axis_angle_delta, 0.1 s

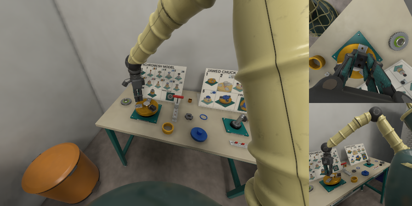R 690 132 151, 1 -1 -100, 94 34 0, 26. Base. Camera 135 3 567, 77 3 -64, 3 -100 0

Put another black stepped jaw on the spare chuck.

position: -0.3 1.2 -2.1; rotation: 0.19 0.01 -0.98 2.5; gripper: 0.0
base: 0.0 0.0 0.0
